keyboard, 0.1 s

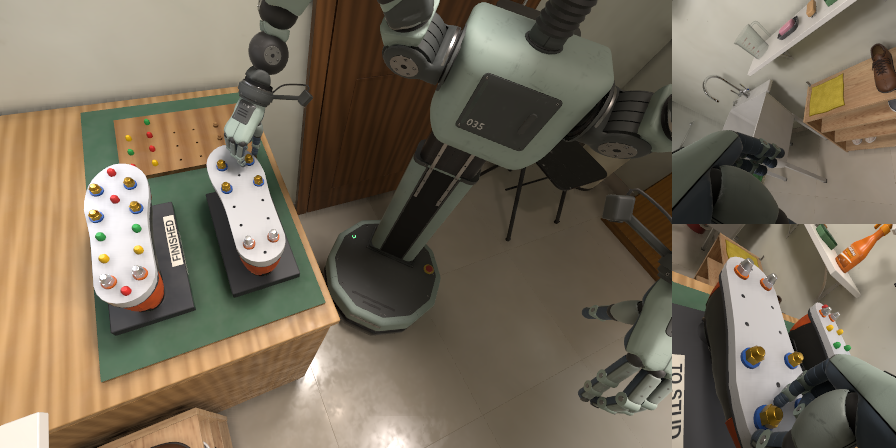R -100 547 486, 0 100 1, -48 1 -88, 15, tips 13 20 105, 13 58 106, 5 37 62, -8 34 55. L 350 357 77, 0 100 0, 38 0 92, 81, tips 13 10 103, 18 -89 104, 3 -89 105, -11 -90 102. Base. Camera 737, 13 84 52, 99 -15 0

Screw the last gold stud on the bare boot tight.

R> f1 q11 x1
